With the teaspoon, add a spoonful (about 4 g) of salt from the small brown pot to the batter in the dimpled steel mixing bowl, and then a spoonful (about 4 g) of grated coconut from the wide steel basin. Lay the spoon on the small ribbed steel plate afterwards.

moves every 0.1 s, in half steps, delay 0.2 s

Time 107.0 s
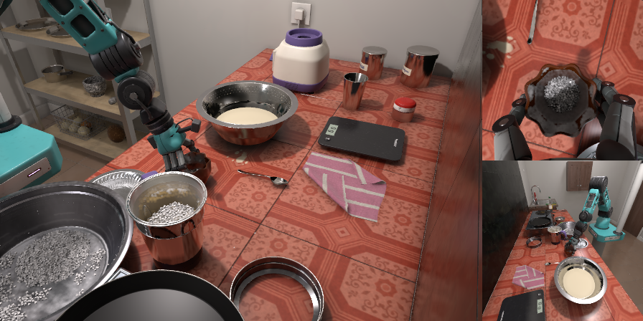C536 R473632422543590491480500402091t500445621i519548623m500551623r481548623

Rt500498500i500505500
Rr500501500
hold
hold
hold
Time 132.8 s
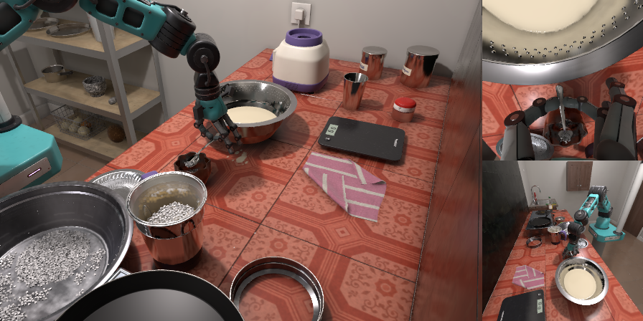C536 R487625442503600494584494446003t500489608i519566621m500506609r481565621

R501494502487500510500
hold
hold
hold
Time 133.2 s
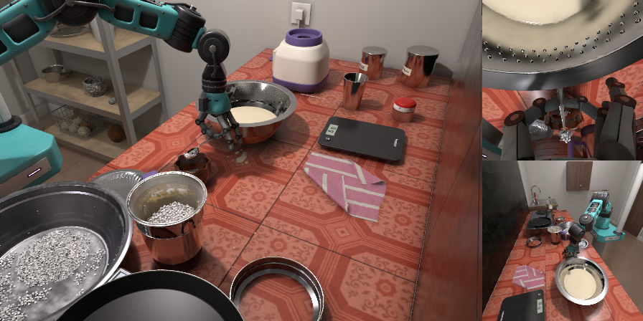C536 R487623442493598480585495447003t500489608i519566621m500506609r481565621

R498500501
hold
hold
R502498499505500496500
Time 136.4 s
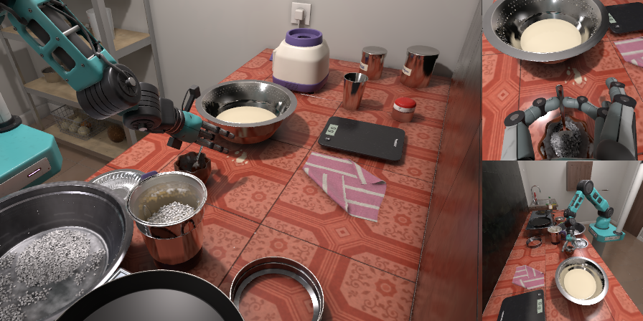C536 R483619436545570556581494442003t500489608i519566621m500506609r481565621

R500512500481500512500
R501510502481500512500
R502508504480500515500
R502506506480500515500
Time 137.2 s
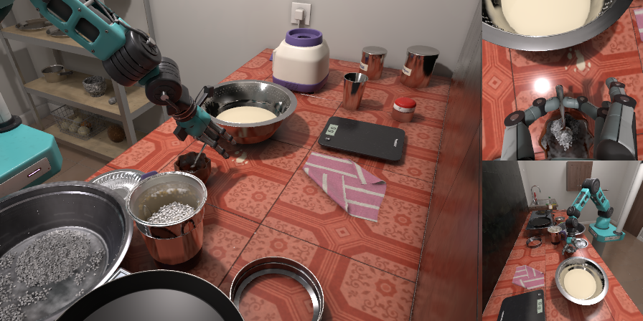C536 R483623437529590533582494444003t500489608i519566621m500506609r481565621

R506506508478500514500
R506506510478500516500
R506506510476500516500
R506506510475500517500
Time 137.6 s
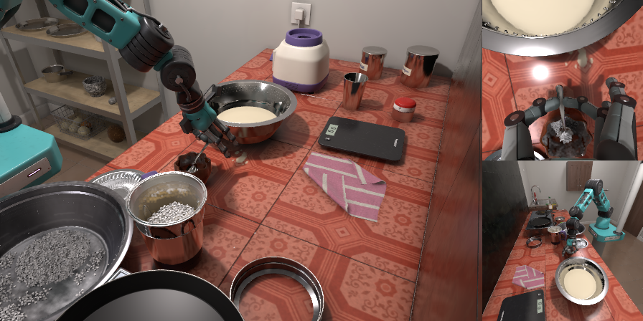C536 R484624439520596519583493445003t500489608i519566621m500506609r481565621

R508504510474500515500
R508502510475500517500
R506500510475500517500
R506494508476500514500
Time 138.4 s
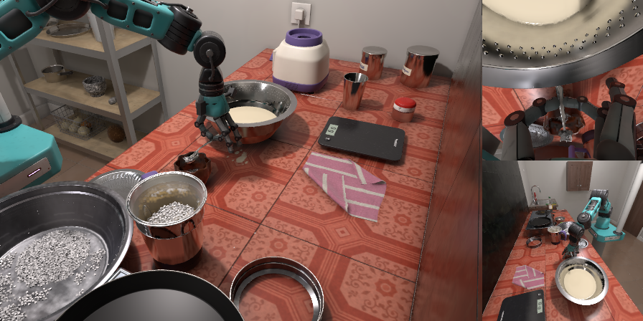C536 R487624442497599483584494447003t500489608i519566621m500506609r481565621

R500500500498500501500
hold
hold
R500498500
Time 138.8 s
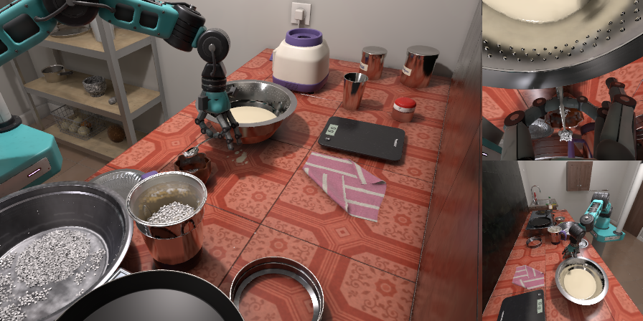C536 R487623442494598479585494447003t500489608i519566621m500506609r481565621

hold
R499496498
R498492496
R496486495500498500500
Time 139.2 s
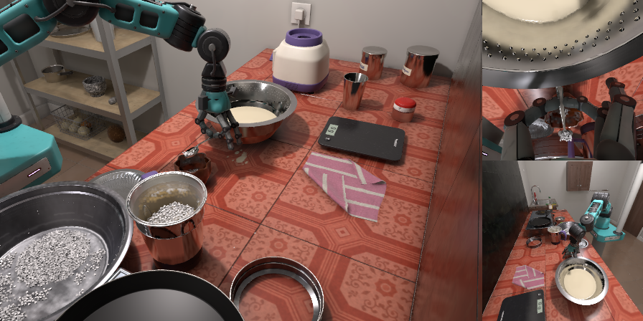C536 R487623442494598479585494447003t500489608i519566621m500506609r481565621

R493480494
R491472493498498501500
R490466496498496501500
R490466502500492500500
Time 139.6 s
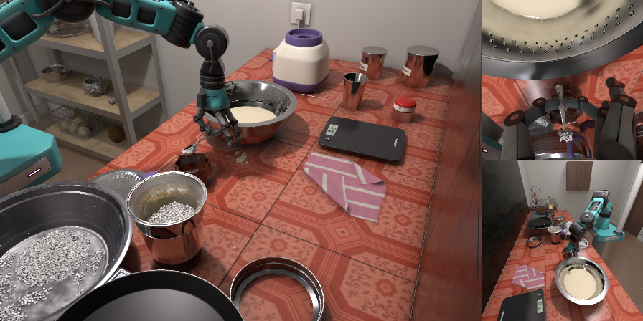C536 R486620441494598479585494448003t500489608i519566621m500506609r481565621

R490468508500488500500
R491472521499484498500
R493478535499478498500
R494482548497472499500
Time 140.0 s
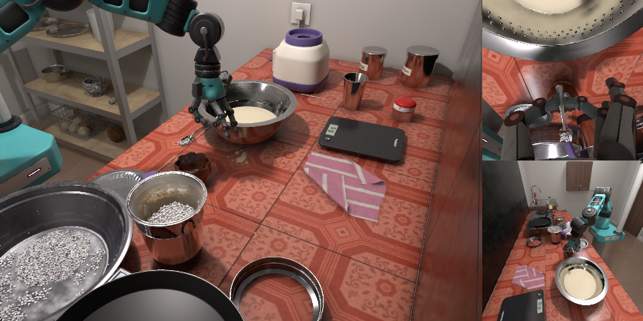C536 R484613441495597478588494453003t500489608i519566621m500506609r481565621

R494486554497470499500
R496488558499468498500
R496490558501466497500
R496490558500466496500
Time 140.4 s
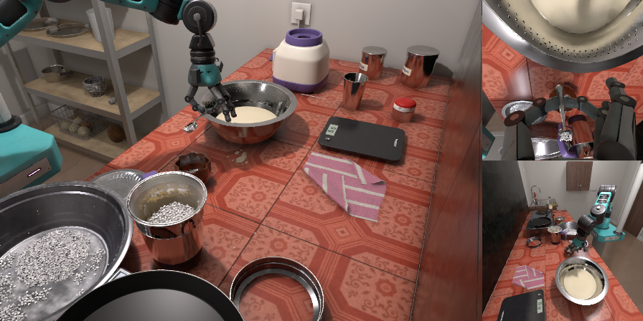C536 R482609451501597476595492470003t500489608i519566621m500506609r481565621

R497492555498466496500
R499496555499466498500
R503498553501468497500
R504500552501468497500
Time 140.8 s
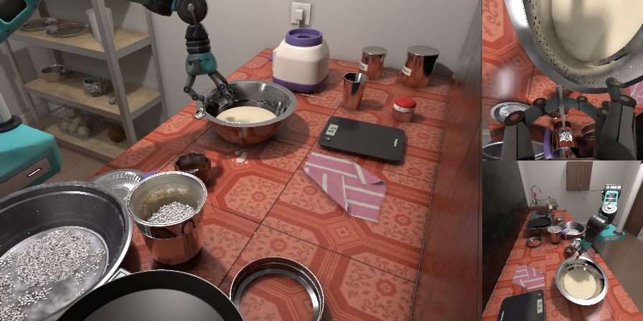C536 R482607463509597477599490495003t500489608i519566621m500506609r481565621

R508502551499466498500
R511506547499466498500
R515506546501466497500
R514508544501466497500
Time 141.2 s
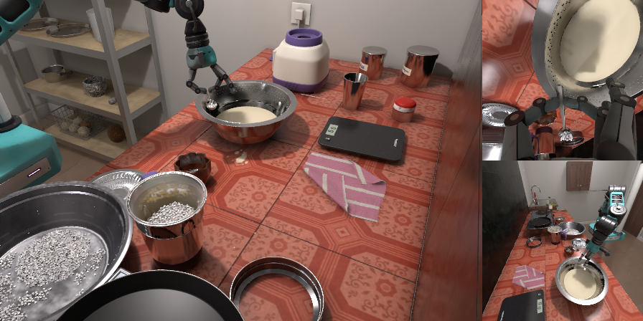C536 R483607474515597480597489520003t500489608i519566621m500506609r481565621

R514506544501466497500
R515508541501466497500
R516508539501468497500
R515506537501470497500
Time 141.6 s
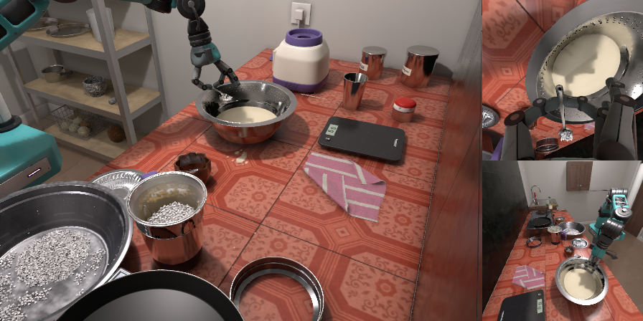C536 R486608484521597486589487544003t500489608i519566621m500506609r481565621

R513506531502472499500
R511504526502476499500
R510502518502484499500
R506502510502490499500
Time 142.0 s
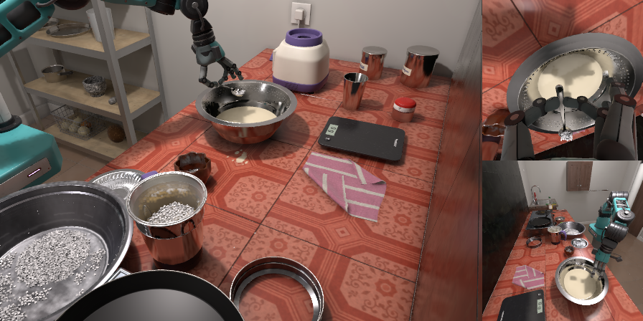C536 R489610492525597492577486563003t500489608i519566621m500506609r481565621

R504502505500494500500
hold
hold
hold
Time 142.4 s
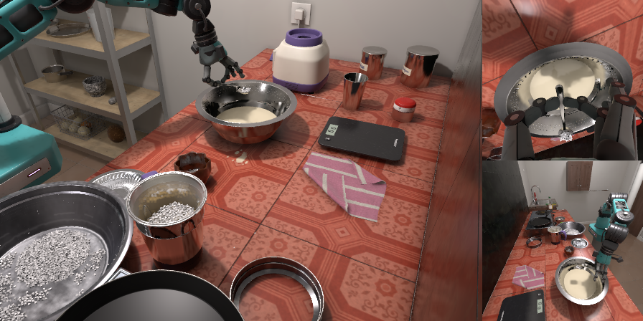C536 R491610495526596495571485569003t500489608i519566621m500506609r481565621

R502502499502500499500
R504506498504500500500
R508514499509502501500
R513520499514502503500
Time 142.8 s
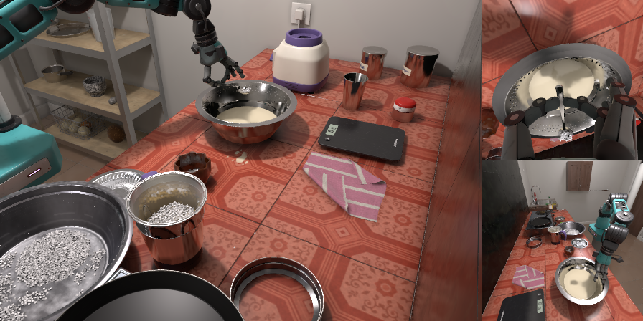C536 R491611495526597496570484569003t500489608i519566621m500506609r481565621

R517528495519502505500
R519532494521502504500
R522534495525504503500
R522532495529504503500
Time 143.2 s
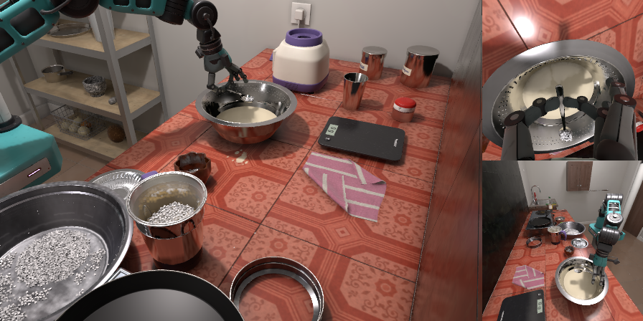C536 R494616495524597506572478566003t500489608i519566621m500506609r481565621

R521528493529504503500
R517522495529504501500
R514518496524504501500
R511512495520504502500
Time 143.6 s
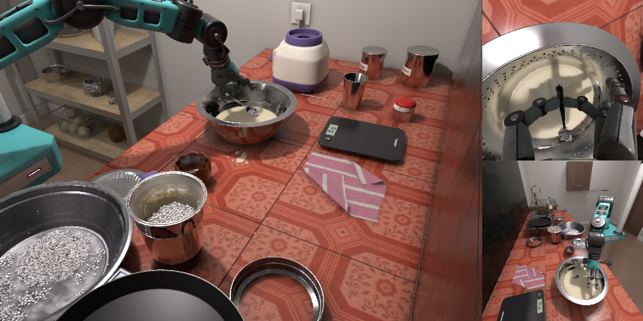C536 R498622494522594525574467558003t500489608i519566621m500506609r481565621

R508504499515504500500
R506498498513502499500
R502494499511502500500
R501494497509502501500
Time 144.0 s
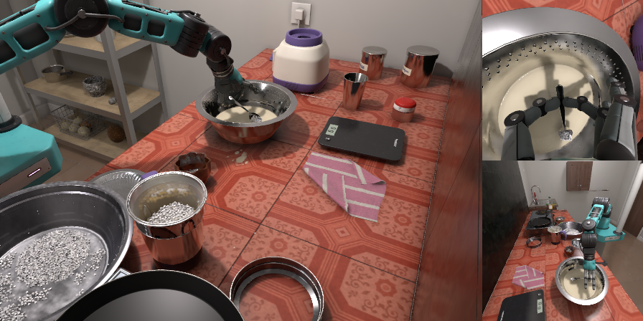C536 R500624494523590537576460551003t500489608i519566621m500506609r481565621

R500494500507502501500
R502494499506502500500
R502494499508502499500
R501494497508502499500
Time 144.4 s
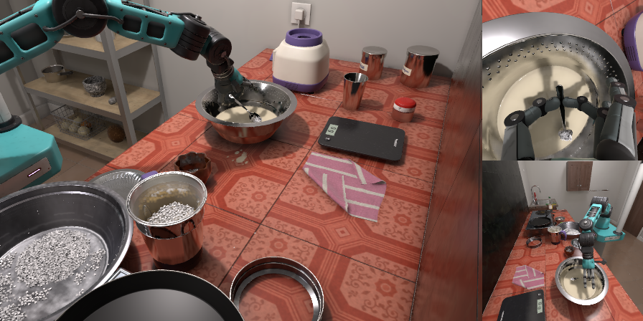C536 R501623494523588542577457547003t500489608i519566621m500506609r481565621

R501496497507502501500
R502496499507502501500
R502496499508502499500
R501496497508504499500
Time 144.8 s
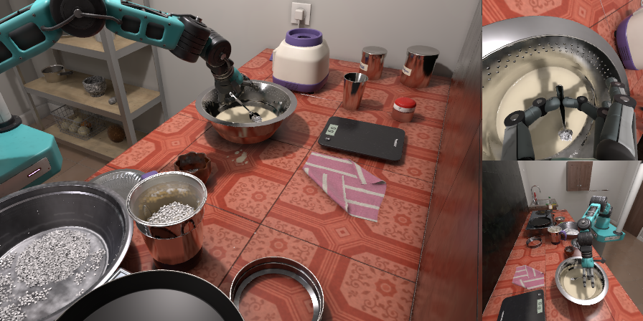C536 R501622493523585547578455543003t500489608i519566621m500506609r481565621

R501496497509504501500
R502496499507502501500
R502496499506502500500
R502494499508504499500
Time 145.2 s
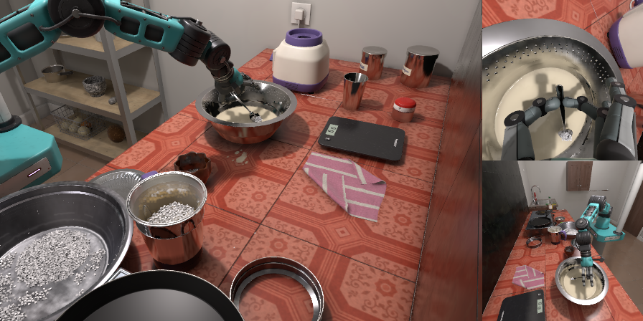C536 R501621493525582552579452538003t500489608i519566621m500506609r481565621

R503494497509504501500
R503494497507504501500
R502496499506502500500
R500496500508502499500
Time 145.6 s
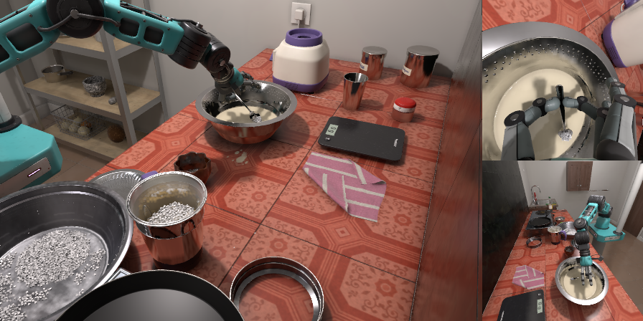C536 R502620493526579555580450534003t500489608i519566621m500506609r481565621

R502496499508504499500
R502494499506504500500
R502494499507502501500
R501496497509502501500
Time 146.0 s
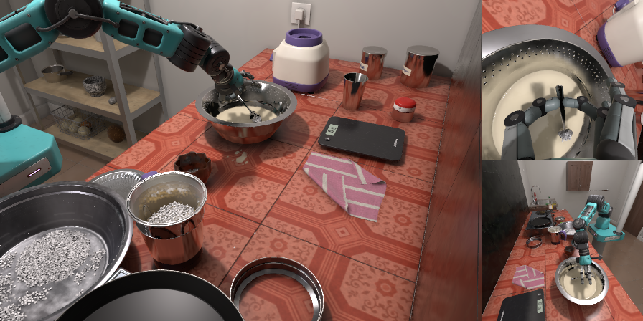C536 R502619493528576559580448529003t500489608i519566621m500506609r481565621

R503496497508504499500
R501494497506504500500
R501496497506504500500
R502496499507504501500
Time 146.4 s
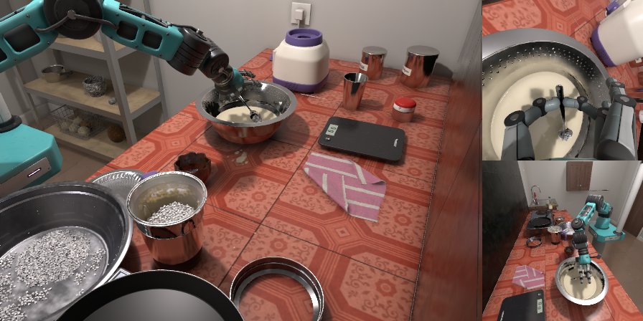C536 R503617492529572563581446524003t500489608i519566621m500506609r481565621

R502496499507504501500
R504496498506504500500
R503494497508504499500
R501496497509504501500
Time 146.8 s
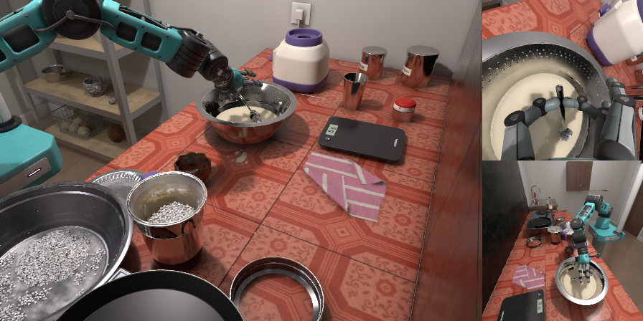C536 R503617492531569565582446519003t500489608i519566621m500506609r481565621

R501496497507504501500
R502496499506504500500
R504494498506504500500
R501496497506504500500
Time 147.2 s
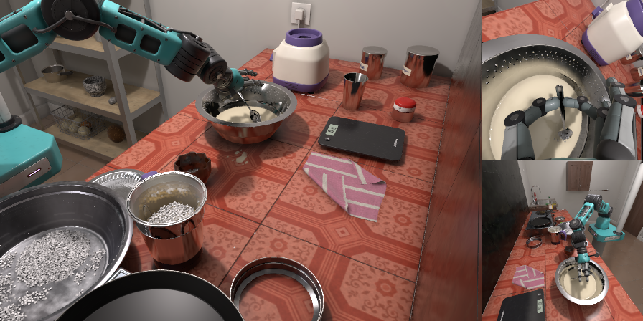C536 R504616492533566568582445514003t500489608i519566621m500506609r481565621

R501496497508504499500
R501496497508504499500
R502498499506504500500
R502498499506504500500
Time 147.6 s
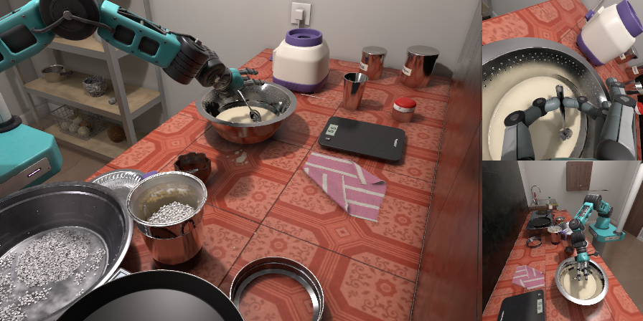C536 R504614491535562570582444508003t500489608i519566621m500506609r481565621

R502498499506506498500
R501498497505506496500
R500498500505506496500
R500500500505506496500
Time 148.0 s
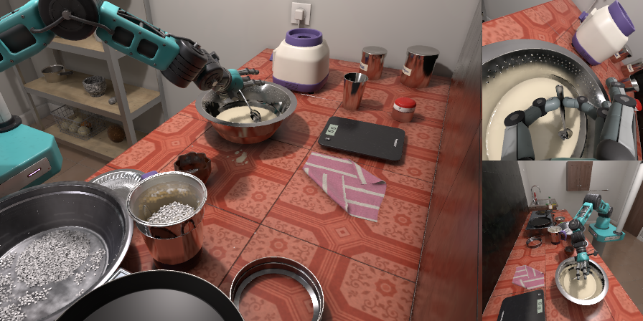C536 R504614491539558572582442502003t500489608i519566621m500506609r481565621

R500500500505506496500
R502500499503506497500
R500500500503506497500
R500500500505506496500
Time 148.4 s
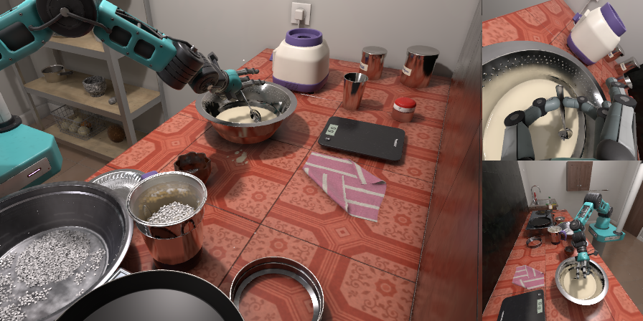C536 R505614491544554572580440497003t500489608i519566621m500506609r481565621

R500498500505506496500
R500498500505506496500
R500498500504506494500
R500500500506508493500
